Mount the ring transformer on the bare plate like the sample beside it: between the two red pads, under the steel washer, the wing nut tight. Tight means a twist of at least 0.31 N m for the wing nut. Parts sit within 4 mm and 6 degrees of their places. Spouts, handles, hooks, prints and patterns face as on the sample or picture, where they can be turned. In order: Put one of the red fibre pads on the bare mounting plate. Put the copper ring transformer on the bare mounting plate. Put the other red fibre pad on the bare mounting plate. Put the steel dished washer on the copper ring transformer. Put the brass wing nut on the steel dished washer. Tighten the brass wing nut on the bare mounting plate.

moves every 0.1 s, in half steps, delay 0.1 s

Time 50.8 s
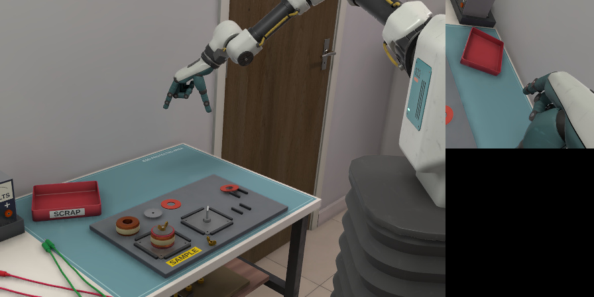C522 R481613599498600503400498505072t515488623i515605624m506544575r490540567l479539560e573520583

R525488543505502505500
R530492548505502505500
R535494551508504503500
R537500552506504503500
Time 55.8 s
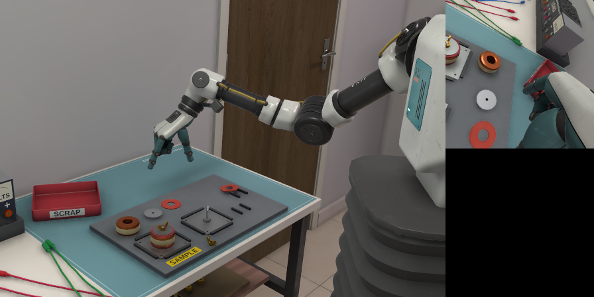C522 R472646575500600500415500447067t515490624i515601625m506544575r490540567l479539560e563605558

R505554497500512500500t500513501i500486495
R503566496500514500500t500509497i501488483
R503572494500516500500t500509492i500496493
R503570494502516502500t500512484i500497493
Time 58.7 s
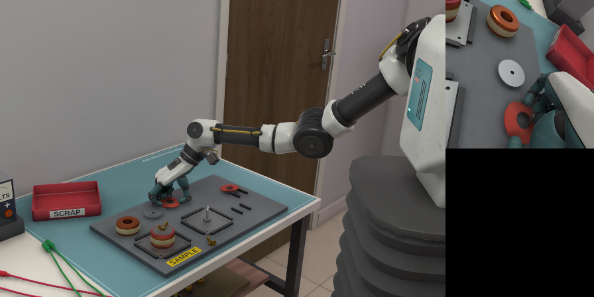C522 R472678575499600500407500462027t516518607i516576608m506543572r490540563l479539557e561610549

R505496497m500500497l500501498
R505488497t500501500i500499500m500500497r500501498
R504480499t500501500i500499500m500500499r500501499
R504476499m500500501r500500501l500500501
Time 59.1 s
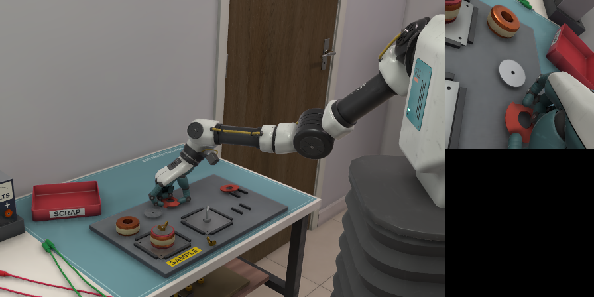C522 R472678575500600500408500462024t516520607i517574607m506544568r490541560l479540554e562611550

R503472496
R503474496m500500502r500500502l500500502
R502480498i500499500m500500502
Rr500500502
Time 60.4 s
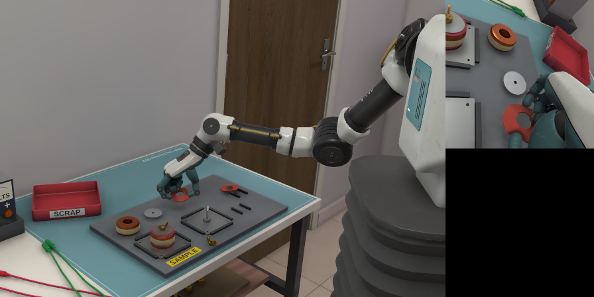C522 R481669567502600492403500475023t516520607i517574608m506543572r490541564l479539558e582619553

R570472442482524497500
R560480448482522497500
R543490463486518497500
R529500473490512498500
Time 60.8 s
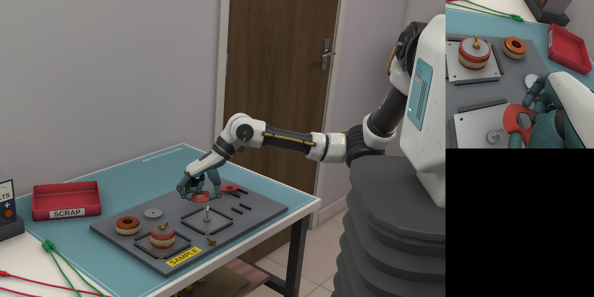C522 R495664556501598480400500491023t516520607i517574608m506543572r490541564l479539558e598621555

R515502484494508499500
hold
R498498498500500500500
hold
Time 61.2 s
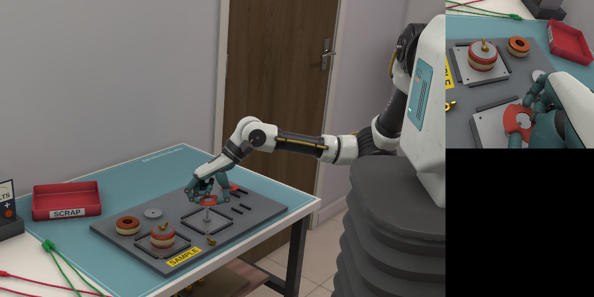C522 R498665553501597476400500496023t516520607i517574608m506543572r490541564l479539558e601621555

R500500498
R500512498502500500500
R498528498504500501500
R498538498
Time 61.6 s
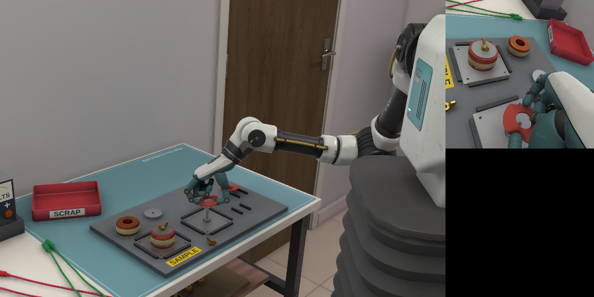C522 R498667553501597477400500496023t516520607i517574608m506543572r490541564l479539558e600622553

R498540498
R500536498
R500530498
R500518498
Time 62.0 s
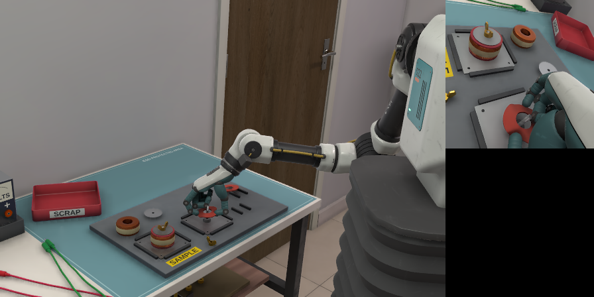C522 R498675553501598478400500496023t516520607i517574608m506543572r490541564l479539558e600624549

R500508500
R500502500
hold
hold
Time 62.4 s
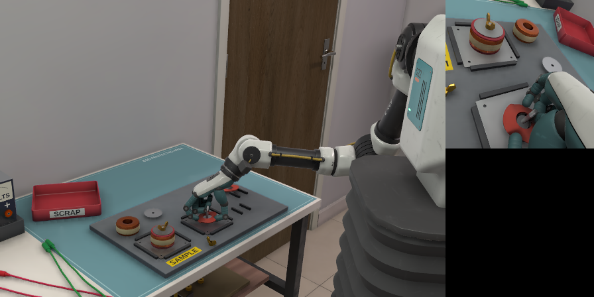C522 R498678553501598478400500496023t516520607i517574608m506543572r490541564l479539558e599624548

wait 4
R498498498
hold
hold
hold
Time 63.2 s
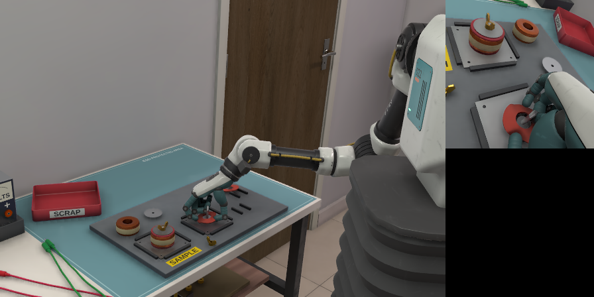C522 R497678553501598478400500496023t516520607i517574608m506543572r490541564l479539558e599624548

hold
R503498496i500500501
Rt499498500i500502500
Rt499496501i500504500
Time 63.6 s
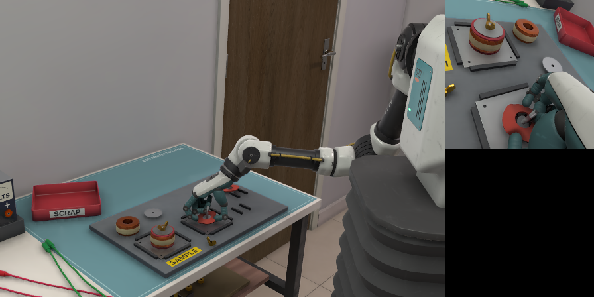C522 R498678553500598478400500496024t516520607i516575608m506543572r490541564l479539558e599624548

Rt499496501i499504500
hold
hold
Rt499498500
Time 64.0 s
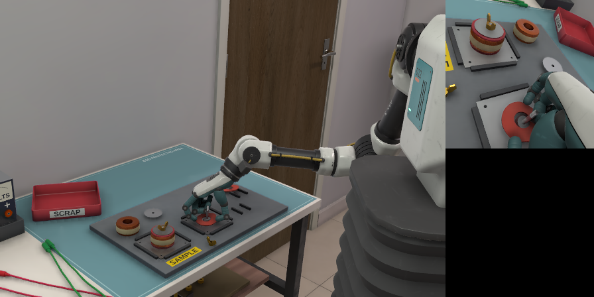C522 R498678553501598478400500496030t515516607i516578608m506543572r490541564l479539558e599624548

R500496500t498495504i499504506m500500501r500500501l500500501
R500490498t499494504i499505506r500500502
R502488498t500489509i500507509m500500501l500500501
R502488498t501493507i500507507m500500501
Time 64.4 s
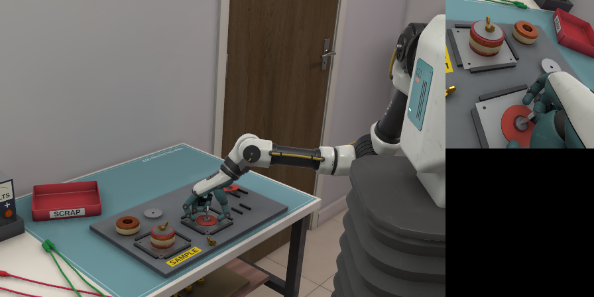C522 R498676553500598478400499496038t514510613i515583615m506543573r490541565l479539559e600624549

R500488498t499497505i500506506
R500488498t498500502
R496480497502498500500t500502500i500502501
R494468497504496501500t501502499i500498498
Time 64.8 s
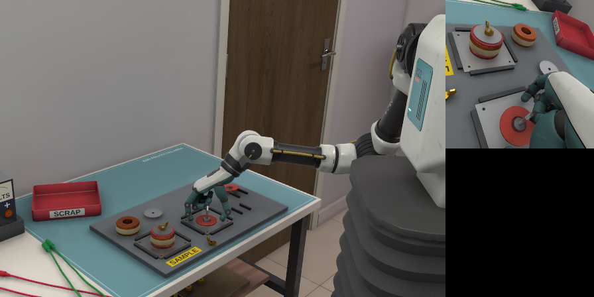C522 R498674553501598478400500496044t513507618i515589621m506543574r490541565l479539559e600624550

R481456490506496499500i500497497
R464448485508494499500i500497497
R439448477510492500500
R416454470510492502500
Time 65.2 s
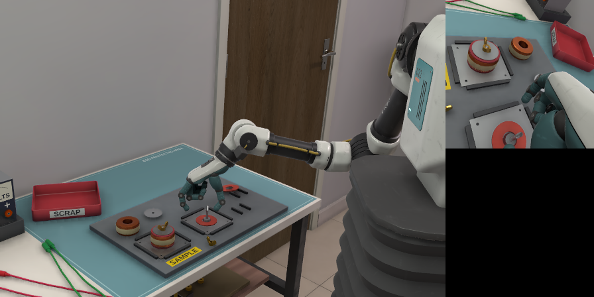C522 R491664551501599484400500491041t515508617i515585617m506543574r490541565l479539559e592624547

R401466466510492502500
R395476464512492502500
R395484464512490500500
R395492462512490502500
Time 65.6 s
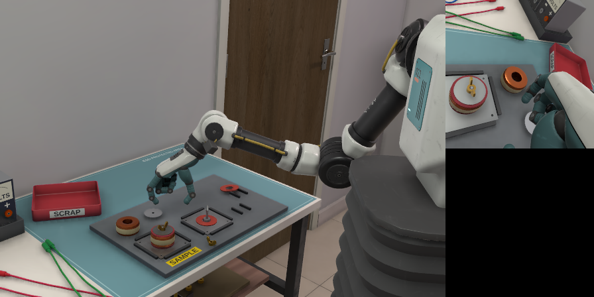C522 R469660545502600491401500485041t515509617i515585617m506543574r490541565l479539559e569622533

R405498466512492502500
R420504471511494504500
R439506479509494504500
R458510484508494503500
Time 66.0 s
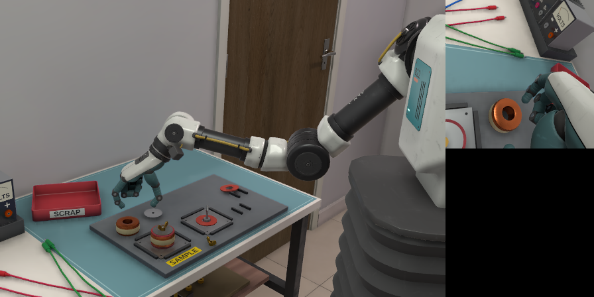C522 R453660539501600497402500480041t515509617i515585617m506543574r490541565l479539559e554615526

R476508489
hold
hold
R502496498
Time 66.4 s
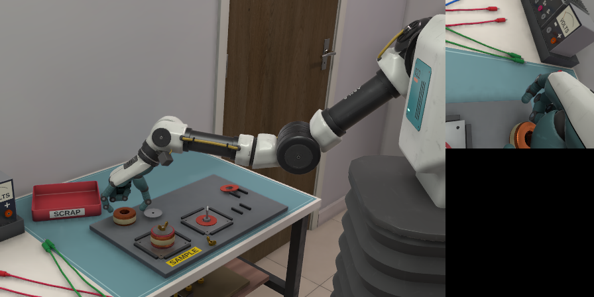C522 R448662538500600500402500478041t515509617i515585617m506543574r490541565l479539559e548610523

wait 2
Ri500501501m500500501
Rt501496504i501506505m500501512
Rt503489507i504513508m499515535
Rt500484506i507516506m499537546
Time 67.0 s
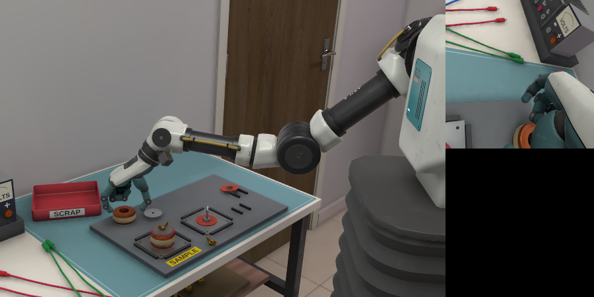C522 R448662538500600500402500478046t515506619i516590621m506543583r490541565l479539559e548610523

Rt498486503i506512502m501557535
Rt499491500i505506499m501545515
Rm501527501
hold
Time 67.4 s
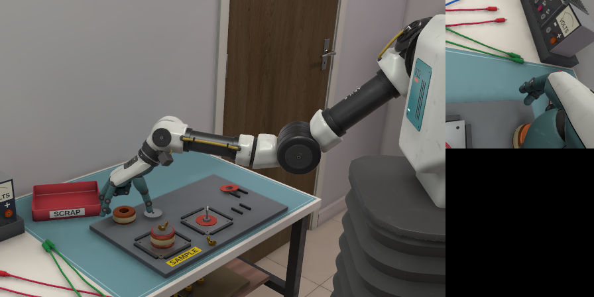C522 R448662538500600500402500478096t515489623i523606624m506600626r490541565l479539559e548610523

hold
R498496512502508500500t500511501i500485501m500488500
R491496529502518498500t500514501
R485496546500528500500t499507500i500493500m500489500
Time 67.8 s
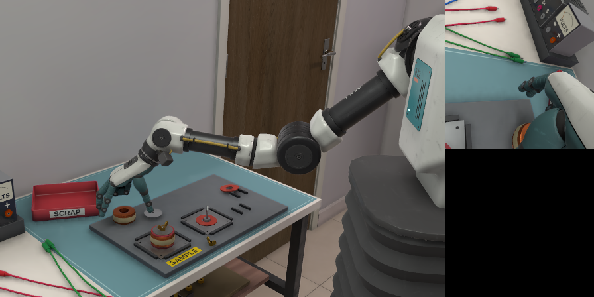C522 R448662540500600500402500482088t516495624i524596626m506599625r490541565l479539559e547609524

R482496556500532500500t499504500i500498500m500495500
R487498548500526500500t500505500i500497500
R488494534500520500500t500502500i499500500m501500500
R495496515i500501500m501500500
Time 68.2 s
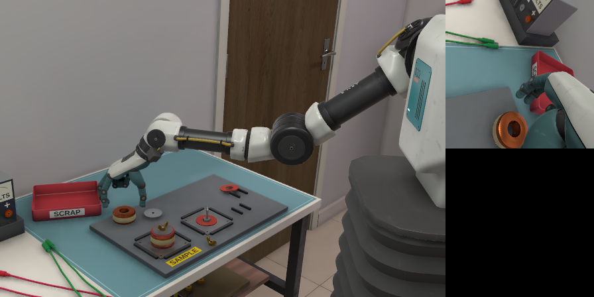C522 R444662550501600500400501501073t515503624i524591625m506592625r490541565l479539559e543604526

R499494504502504500500i500501500
hold
Rm499500500
hold
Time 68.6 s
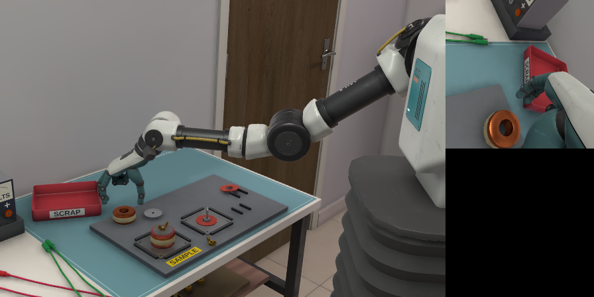C522 R444662551501600500400501505074t515502624i524592625m507592625r490541565l479539559e543604526

hold
R504524501500500502500
R504548501
R504550501
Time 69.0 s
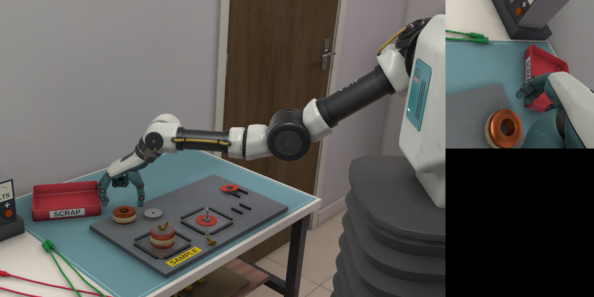C522 R444668552500600500400500505075t515502624i524592625m506592625r490541565l479539559e542603526

R500528498
R502512498
hold
hold
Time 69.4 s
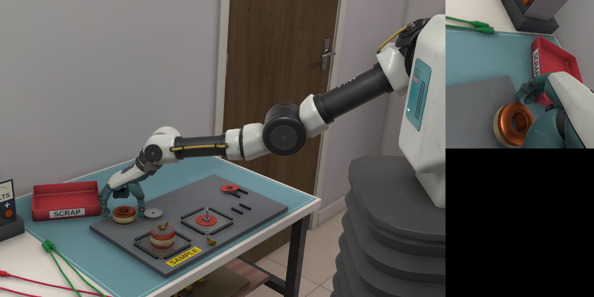C522 R444672552500600500400500504075t515502624i524592625m506592625r490541565l479539559e540600526

Rt500506500i500495500m500495500
hold
R503498496t500506500i500495500m500495500
Rt500505500i500495500m500495500
Rt500505500i500495500m500495500
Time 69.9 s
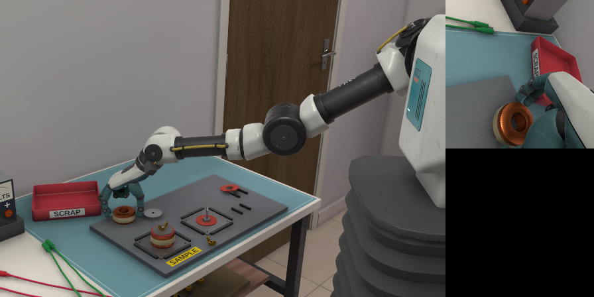C522 R444672552500600500400500505063t515508624i523586625m506586625r490541565l479539559e540600526

Rt500505500i500495500m500495500
Rt500499500i500495500m500495500
Ri500495500m500495500
Rt500505500i500498500m500498500
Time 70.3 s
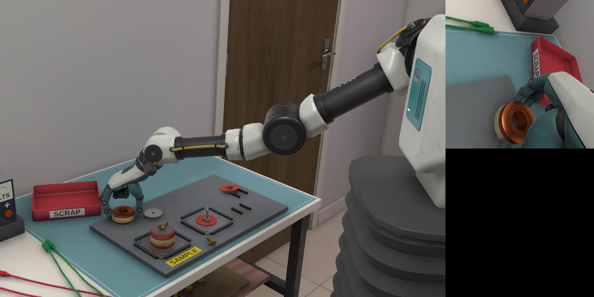C522 R444672552500600500400500505054t515511624i524581625m506581625r490541565l479539559e540600526

Rt501519498i500496499m500496498r500500498l500500498
Rt502529495i499491498m500491497r499500497l501500497
Rt502530494i499487498m500487497
R502494498t502529494i499484498m500484497r500500497l501501497
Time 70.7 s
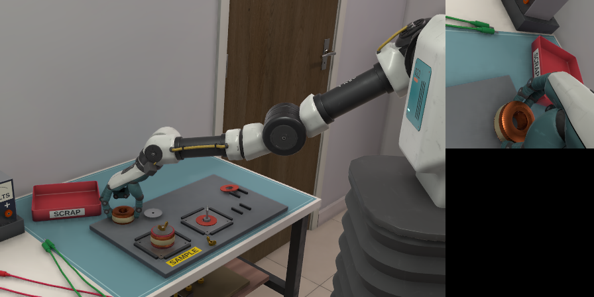C522 R444672552500600500400500505050t515515624i524580625m506580625r490541563l479539557e540600526

R502486498r500500497
R504478499l500500498
R502468498t502530493i498485498m500485496r500501497l500500498
R502464498
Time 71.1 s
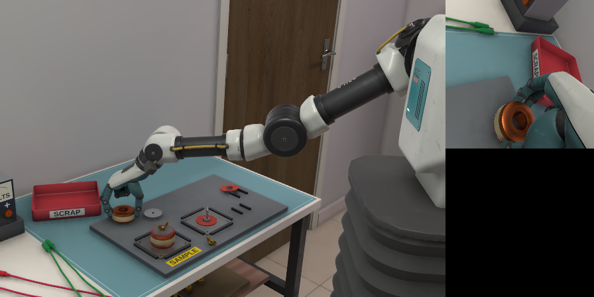C522 R444670552500600500400500505050t515514624i524579625m506579625r490541560l479540554e542602526

R502470498r500501497l500501498
hold
hold
Rr500501499l500501499
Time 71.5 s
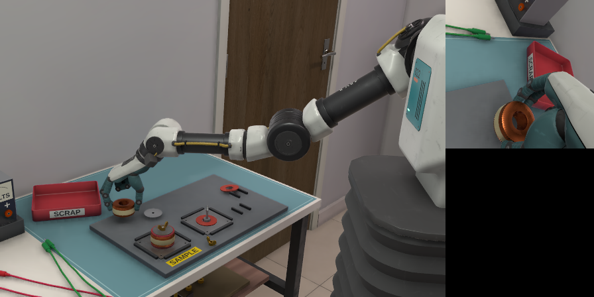C522 R444667552500600500400500505050t515514624i524579625m506579625r490542557l478541552e542603526

hold
hold
R502492498
hold
hold
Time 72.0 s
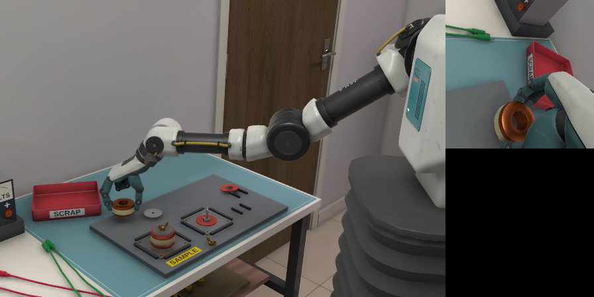C522 R444666552500600500400500505050t515514624i524579625m506579625r490543556l478542551e542603526

hold
R518490499
R535486500500498500500
R557484500500496500500
R569480500
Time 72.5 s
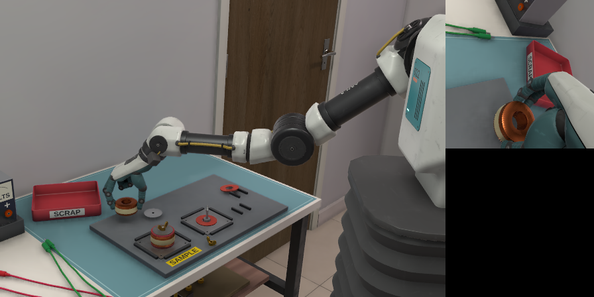C522 R448665552500600500400500504050t515514624i524579625m506579625r490543556l478542551e550611528

R587480502500496500500
R597476502500496500500
R605476503498496500500
R607476503498496500500
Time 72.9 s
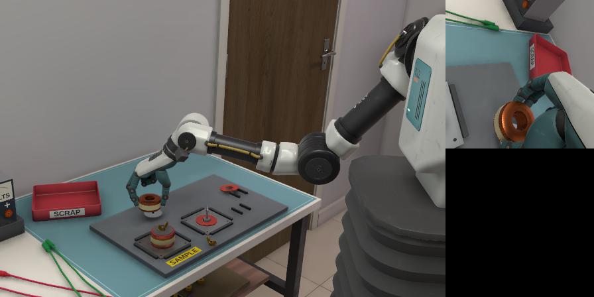C522 R466662553499600500400499501050t515514624i524579625m506579625r490543556l478542551e570622533

R605476503
R601478502500496498500
R589484502500496498500
R575490502500496500500
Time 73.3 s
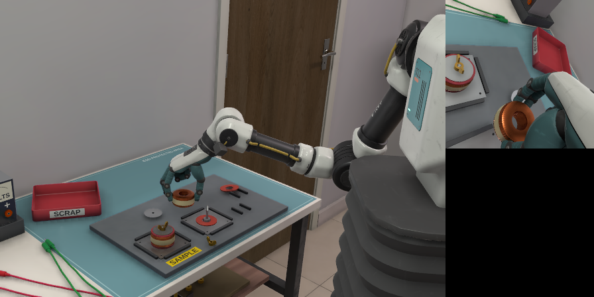C522 R487658554499600500400499499050t515514624i524579625m506579625r490543556l478542551e590626542

R557496500498496500500
R539498499
R520500500
hold
